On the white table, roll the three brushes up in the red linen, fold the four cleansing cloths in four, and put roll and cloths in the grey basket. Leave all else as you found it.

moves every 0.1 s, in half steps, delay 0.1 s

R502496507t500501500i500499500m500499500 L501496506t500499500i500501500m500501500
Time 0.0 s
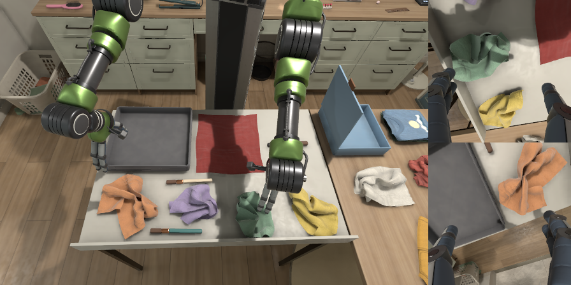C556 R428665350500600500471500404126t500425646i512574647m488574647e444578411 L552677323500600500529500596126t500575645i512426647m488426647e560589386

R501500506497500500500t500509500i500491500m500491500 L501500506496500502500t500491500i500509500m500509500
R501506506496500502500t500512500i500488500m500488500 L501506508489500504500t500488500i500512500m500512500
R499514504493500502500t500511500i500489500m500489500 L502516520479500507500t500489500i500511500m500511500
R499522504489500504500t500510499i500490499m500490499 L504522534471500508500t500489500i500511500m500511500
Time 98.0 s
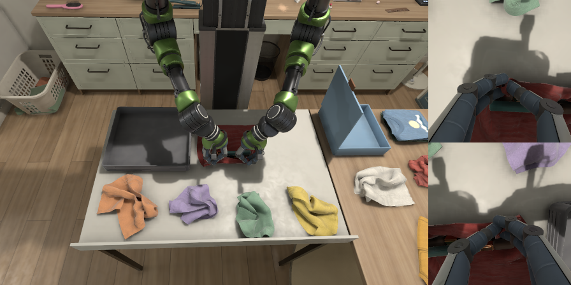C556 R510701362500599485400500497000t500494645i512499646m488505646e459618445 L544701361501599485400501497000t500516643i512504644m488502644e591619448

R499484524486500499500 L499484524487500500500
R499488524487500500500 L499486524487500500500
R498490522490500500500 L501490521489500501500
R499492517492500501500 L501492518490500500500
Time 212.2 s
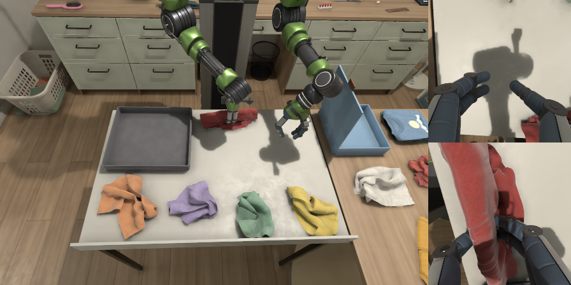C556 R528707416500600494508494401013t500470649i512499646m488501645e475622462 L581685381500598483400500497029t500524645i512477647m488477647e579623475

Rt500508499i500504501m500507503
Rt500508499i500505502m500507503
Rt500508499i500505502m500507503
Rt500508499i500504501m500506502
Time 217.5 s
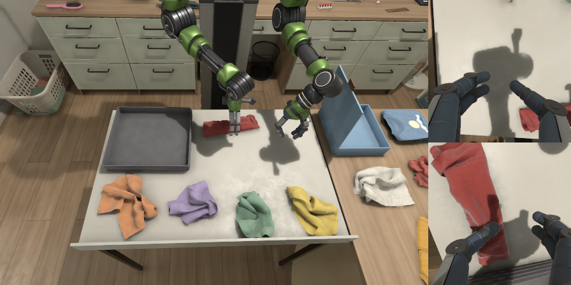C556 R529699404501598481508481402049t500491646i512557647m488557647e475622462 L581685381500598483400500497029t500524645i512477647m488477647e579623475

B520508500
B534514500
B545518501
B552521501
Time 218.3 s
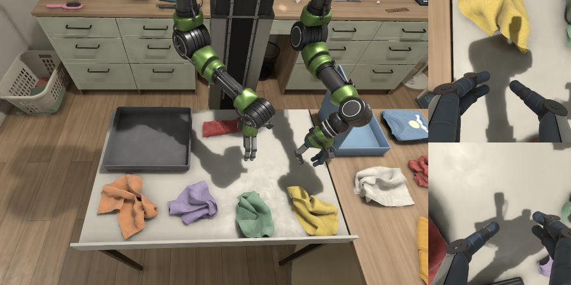C556 R544699370500598481508481402049t500491646i512557647m488557647e489622429 L596685347500599483400500497029t500524645i512477647m488477647e593623443

B520508500
hold
hold
hold
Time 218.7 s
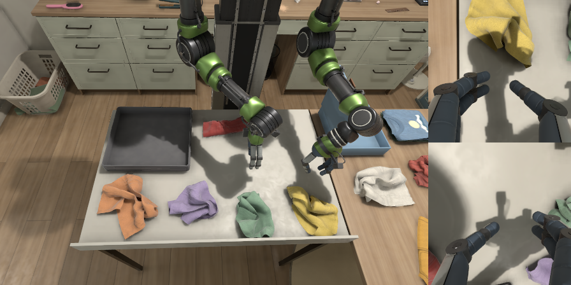C556 R546699366500598481508481402049t500491646i512557647m488557647e491622424 L598685343500599483400500497029t500524645i512477647m488477647e595622438

hold
hold
R502502494
hold
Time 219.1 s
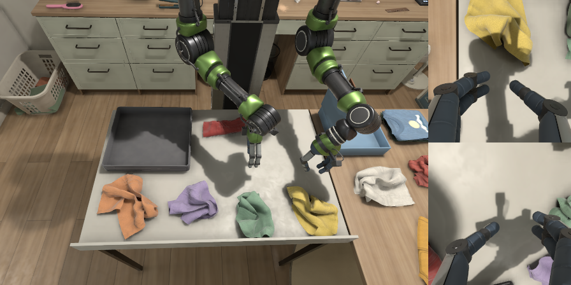C556 R545698367501598481508481402049t500491646i512557647m488557647e492622424 L597685344500598483400500497029t500524645i512477647m488477647e595623438

hold
hold
hold
hold
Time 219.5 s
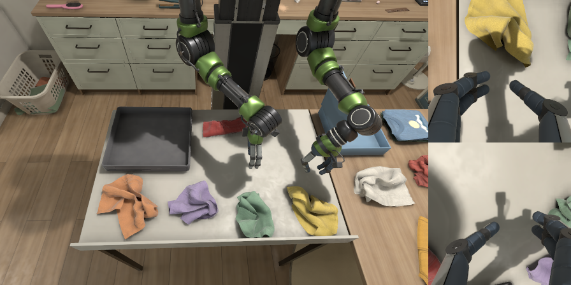C556 R545698366501598481508481402049t500491646i512557647m488557647e492622424 L597685344500598483400500497029t500524645i512477647m488477647e595623438

hold
hold
L506500489503508500500t500501500i500499500m500499500
L512502479507516498500
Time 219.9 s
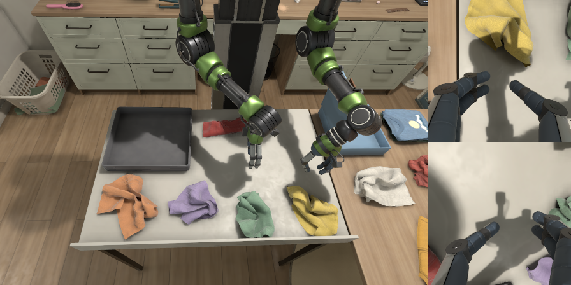C556 R545699366501598481508481402049t500491646i512557647m488557647e492622424 L597685343500598483400500497029t500524645i512477647m488477647e595623438

L521508463511526496500
L526514451514534496500
L529522444514540496500
L529528444514542496500
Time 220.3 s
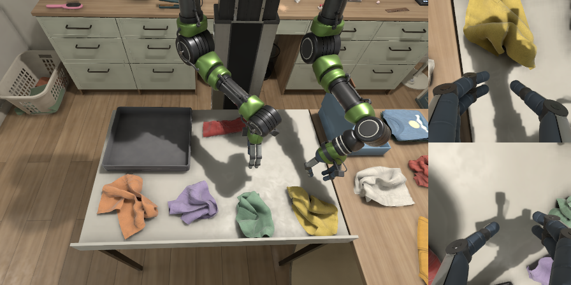C556 R545698367501598481508481402049t500491646i512557647m488557647e492622424 L601687338500599488401501512031t500525645i512476647m488477647e598622428

L527536447514544496500
L524544450512542497500
L519548457511540499500
L516550464508536499500
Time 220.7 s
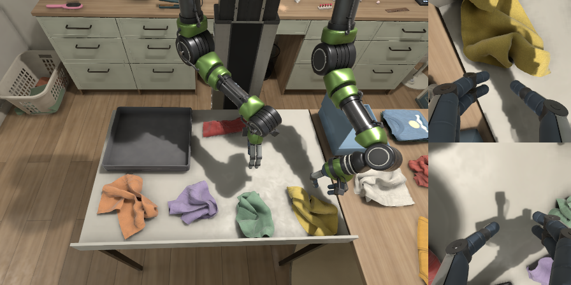C556 R545699366501598481508481402049t500491646i512557647m488557647e491622424 L606694328500600497407501538031t500525645i512476647m488476647e603617405

L513544474506528499500
L508534483504520498500
L503520492503512500500
hold
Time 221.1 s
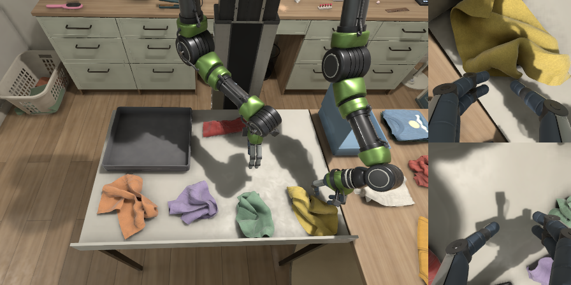C556 R545699366501598481508481402049t500491646i512557647m488557647e491622424 L608701324500600500413500550031t500525645i512476647m488476647e605612394

hold
L499498502
hold
hold
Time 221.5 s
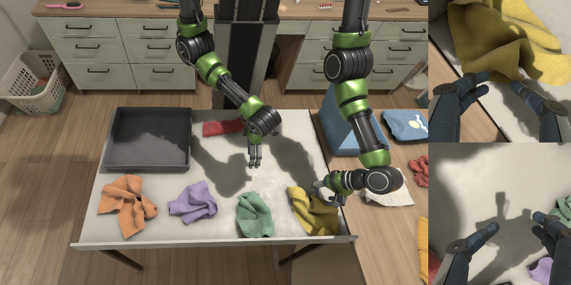C556 R545698367501598481508481402049t500491646i512557647m488557647e491622424 L608701324500600500414500551031t500525645i512476647m488476647e605612393

hold
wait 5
Lt500499500i500501500m500501500
L499504502t500498499i500503499m500502499
L499510502t500500501i500501500m500501500
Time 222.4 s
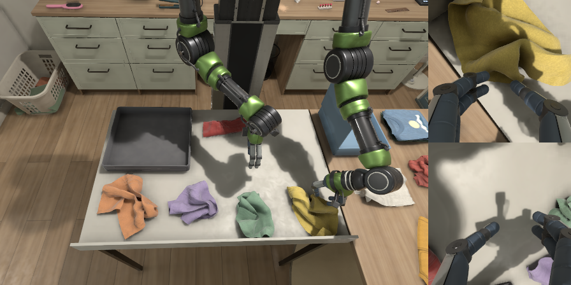C556 R545699366501598481508481402049t500491646i512557647m488557647e491622424 L608701324500600500414500551031t500525645i512477647m488477647e605612393

L498520503t500498500i500502500m500502500
L498526503498500499500t500495499i500504499m500504499
L498530503t500499500i500499500m500500501
L499532502t500501500m500499500
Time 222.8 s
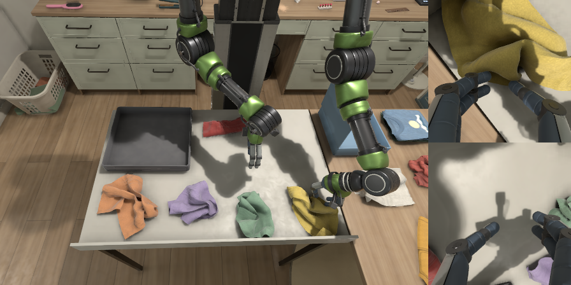C556 R545699366501598481508481402049t500491646i512557647m488557647e491622424 L607706324500600500414500551024t500521645i512480646m488480646e606611391

L499532502498498499500
L498530503m500499500
L498524503
L498520503498500499500
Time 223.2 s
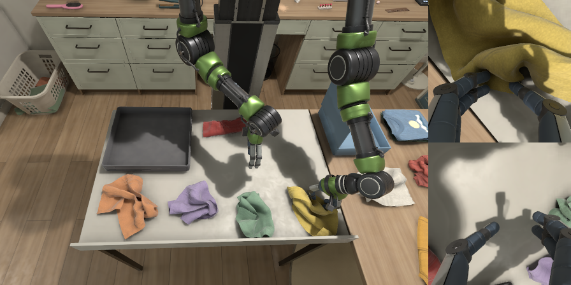C556 R545698366501598481508481402049t500491646i512557647m488557647e491622424 L607710324500600500413501550028t500523645i512478646m488478646e606609388

L499518504t500501501
L499510504t500502501m500499501
L499506504t500499500i500501500m500501500
L499504504t500496499i500504499m500504499
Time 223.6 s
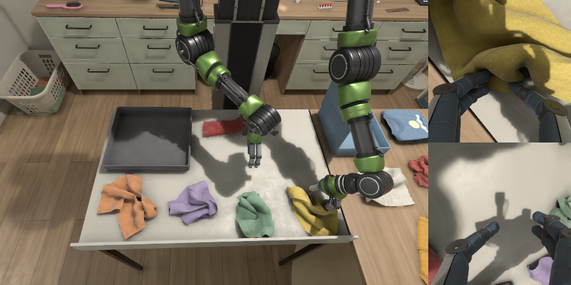C556 R545698367501598481508481402049t500491646i512557647m488557647e492622424 L607710324501600499414501550028t500523644i512477646m488478646e607608387

Lt500495499
hold
Lt500498500
Lt500500501m500501501
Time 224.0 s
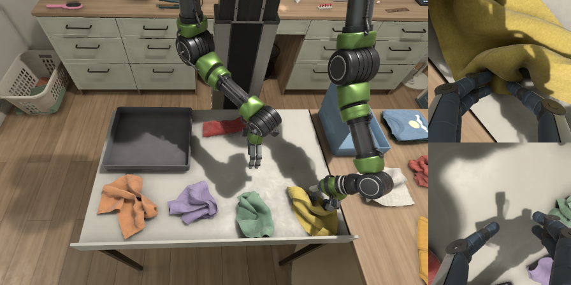C556 R545699366501598481508481402049t500491646i512557647m488557647e492622424 L607710324501600499414501550020t500518643i512481645m488481645e606609388

Lt500502501i500500501m500500501
Li500499501m500499501
Lt500500501i500501500m500501500
Lt500495499i500505499m500505499
Lt500490497i500509498m500509498
Lt500489496i500510497m500509497
